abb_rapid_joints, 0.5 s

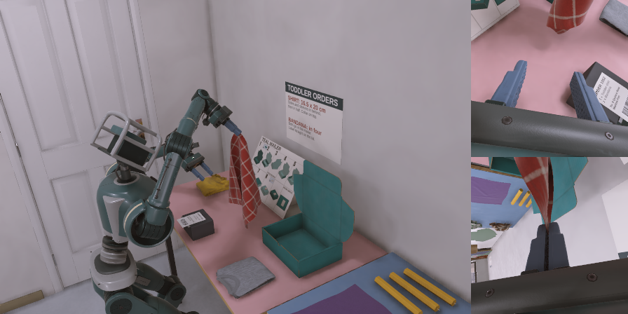R joints 151 -3 -118 58 -75 107 -93, 493 -89 484, 50 -55 -67, 74 67 1, 2. L joints 59 70 -42 129 101 -56 -8, 415 146 207, 38 -73 -57, -88 -47 1, 55. Torso joints 293. Base. Camera -146 -1478 1055, 37 83 -41, 90 -44 -8
T_ROB_R: MoveAbsJ [150.9,-2.6,-117.8,57.9,-75.0,107.1,-93.0], vmax, fine, tool0;
T_ROB_R: g_MoveTo 1.7;
T_ROB_L: MoveAbsJ [59.2,70.1,-42.5,128.9,100.8,-56.0,-7.9], vmax, fine, tool0;
T_ROB_L: g_MoveTo 54.8;
Set_torso [293.2];
Set_base [0.0,0.0,0.0];

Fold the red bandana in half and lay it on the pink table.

T_ROB_R: g_MoveTo 0.2;
Set_base [0.3,-0.1,0.0];
